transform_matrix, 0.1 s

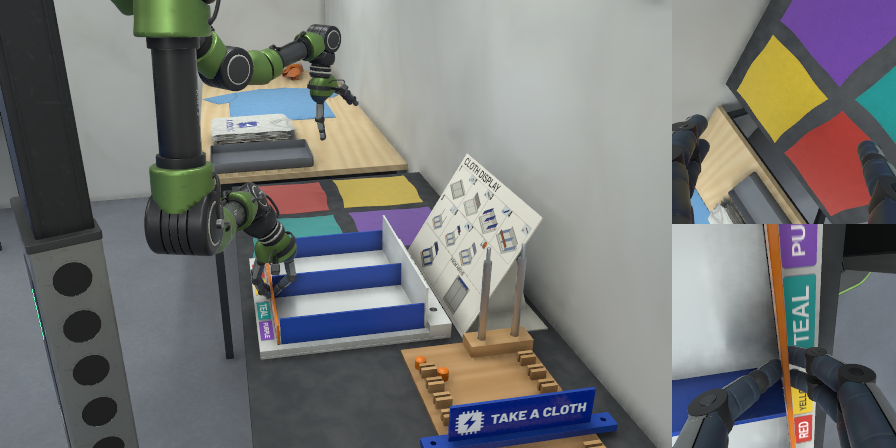R 297 14 56, -4 21 -98, -94 33 11, 0, tips 0 -8 145, 12 8 146, -12 8 146. L 714 438 294, 48 15 -87, -82 -27 -50, 126, tips 0 75 145, 12 -74 147, -12 -74 147. Base. Camera -207 -1196 795, 44 80 -41, 87 -49 -2
right matrix: -0.343 -0.938 -0.044 0.297 -0.921 0.327 0.212 0.014 -0.185 0.113 -0.976 0.056; gripper: 0.000; thumb: 0.000 -0.008 0.145; index: 0.012 0.008 0.146; middle: -0.012 0.008 0.146
left matrix: 0.311 -0.823 0.475 0.714 -0.950 -0.270 0.155 0.438 0.001 -0.500 -0.866 0.294; gripper: 0.126; thumb: 0.000 0.075 0.145; index: 0.012 -0.074 0.147; middle: -0.012 -0.074 0.147
base: 0.000 0.000 0.000

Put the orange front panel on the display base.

right matrix: -0.348 -0.936 -0.045 0.297 -0.920 0.331 0.210 0.015 -0.182 0.115 -0.977 0.052; thumb: 0.000 0.012 0.134; index: 0.012 -0.011 0.136; middle: -0.012 -0.010 0.137
